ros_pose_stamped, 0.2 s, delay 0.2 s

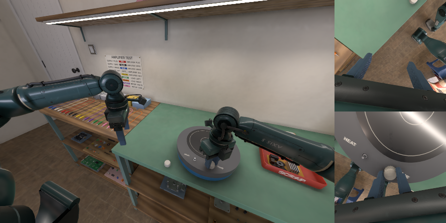R 428 -34 85, 0 1 -100, 67 -74 0, 26. L 368 309 176, 0 0 -100, -87 -50 0, 80. Base. Camera 113 32 481, 80 30 -51, 35 -94 0
right_pose: {position: {x: 0.4281, y: -0.0339, z: 0.0850}, orientation: {x: -0.933, y: -0.359, z: -0.002, w: 0.003}}
right_gripper: {position: 0.0257}
left_pose: {position: {x: 0.3681, y: 0.3093, z: 0.1763}, orientation: {x: -0.865, y: 0.502, z: 0.003, w: 0.001}}
left_gripper: {position: 0.0798}
base: {forward: 0.0000, left: 0.0000, turn_left: 0.000}

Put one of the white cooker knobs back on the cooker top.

right_pose: {position: {x: 0.4270, y: -0.0335, z: 0.0732}, orientation: {x: -0.933, y: -0.360, z: 0.000, w: 0.005}}
right_gripper: {position: 0.0016}
left_pose: {position: {x: 0.3687, y: 0.3094, z: 0.1758}, orientation: {x: -0.865, y: 0.502, z: 0.004, w: 0.000}}
base: {forward: 0.0001, left: 0.0002, turn_left: 0.000}
